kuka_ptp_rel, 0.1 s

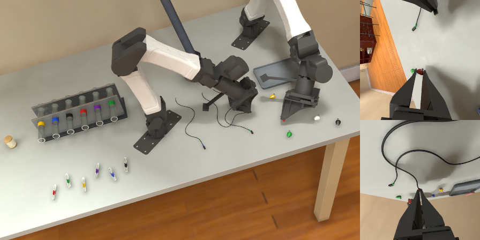R joints 44 -10 140 10 91 -1, 293 -78 36, 47 44 -77, -70 72 -2, 5. L joints 31 32 94 24 63 52, 411 -37 37, 15 -61 -78, -18 76 -63, 17. Camera 829 -808 1126, -50 40 -77, 76 62 -17

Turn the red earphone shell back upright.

R: GRIP(0.1)
L: PTP_REL {A1 0.00, A2 0.57, A3 0.11, A4 1.64, A5 -1.46, A6 8.02}
L: GRIP(16.3)
